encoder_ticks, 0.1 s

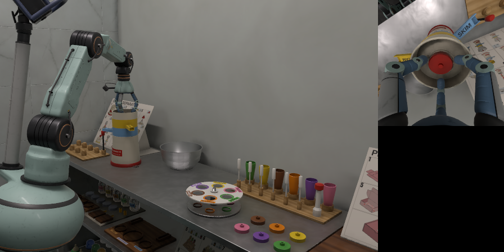R joints -32 21 77 -6 73 -2, 452 274 268, 0 0 -100, 82 57 0, 61, tips 0 -38 146, 33 19 146, -34 19 146. Torso joints 214. Base. Camera -550 -1231 567, 68 71 -20, 72 -69 1
1683,2287,2928,1982,2880,2028,61,0,-38,146,33,19,146,-34,19,146,214,0,0,2048

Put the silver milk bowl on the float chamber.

1681,2282,2905,1983,2908,2027,63,0,-39,146,34,19,146,-34,20,146,214,0,0,2048
